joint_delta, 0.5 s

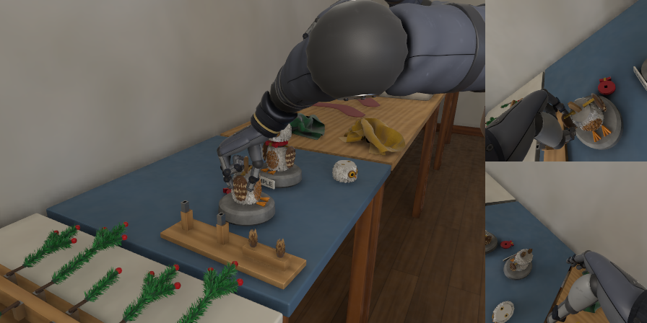R joints 98 50 -69 123 -106 98 -112, 479 -172 320, 0 0 -100, 100 0 0, 96, tips 15 -12 123, 21 106 124, 4 106 125, -13 107 122, -28 104 102. L joints 94 46 -110 110 48 -65 82, 562 192 87, -1 3 -100, -100 -8 1, 14, tips 15 -27 124, 15 -67 125, 7 -45 63, -10 -42 56, -22 -42 51. Torso joints 666. Base. Camera 245 855 410, 40 -85 -35, -91 -42 -1

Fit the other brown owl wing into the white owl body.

L492500500498491504510486t501490498i501510498m500500500r500500500l500500500 B500500500
